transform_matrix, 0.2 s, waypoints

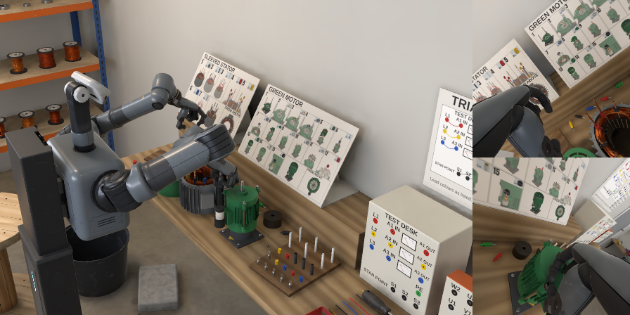R 514 -57 189, -1 -1 -100, 71 -71 0, 0, tips 16 34 108, 25 54 109, 6 45 63, -14 43 57. L 546 260 289, 0 0 -100, -99 -11 0, 28, tips 17 -16 108, 27 -78 109, 6 -44 75, -13 -40 66. Base. Camera -402 -1595 1292, 46 74 -48, 85 -53 0
right matrix: 0.706 0.708 -0.009 0.514 0.708 -0.706 -0.010 -0.057 -0.013 0.001 -1.000 0.189; gripper: 0.000; thumb: 0.016 0.034 0.108; index: 0.025 0.054 0.109; middle: 0.006 0.045 0.063; ring: -0.014 0.043 0.057
left matrix: 0.107 -0.994 -0.004 0.546 -0.994 -0.107 0.000 0.260 -0.001 0.004 -1.000 0.289; gripper: 0.028; thumb: 0.017 -0.016 0.108; index: 0.027 -0.078 0.109; middle: 0.006 -0.044 0.075; ring: -0.013 -0.040 0.066
base: 0.000 0.000 0.000

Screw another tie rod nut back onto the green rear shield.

right matrix: 0.847 0.532 -0.011 0.515 0.531 -0.847 -0.008 -0.056 -0.013 0.001 -1.000 0.186; thumb: 0.018 0.044 0.104; index: 0.024 0.045 0.104; ring: -0.013 0.043 0.057
left matrix: 0.106 -0.994 -0.005 0.546 -0.994 -0.106 0.000 0.260 0.000 0.005 -1.000 0.289; gripper: 0.029; middle: 0.006 -0.044 0.074; ring: -0.013 -0.041 0.066
